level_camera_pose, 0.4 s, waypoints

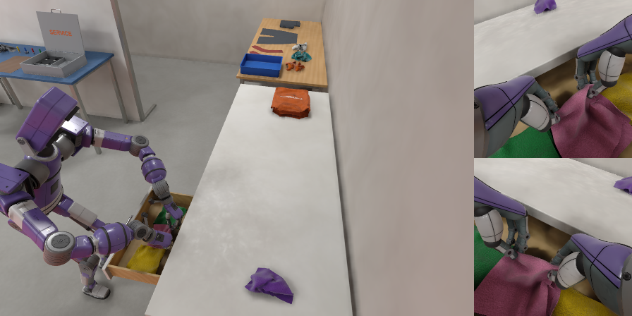R -336 1225 766, -15 94 31, 98 18 -7, 0, tips 16 47 121, 20 59 126, 4 55 125, -12 50 121. L -320 1225 854, -25 94 -23, -92 -16 35, 0, tips 18 -44 122, 22 -57 126, 5 -54 124, -12 -49 121. Base. Camera 1956, 1 66 75, 100 -2 0
R416806442485594531598518493000t500500500i500500500m500500500r500500500 L420806463475594477408484535000t500500500i500500500m500500500r500500500 B500500500

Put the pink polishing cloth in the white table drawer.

R416809441487594530599515493000t503524486i500476489m500491495 L420809464478595477407487534000t502472485i497523489m499508495
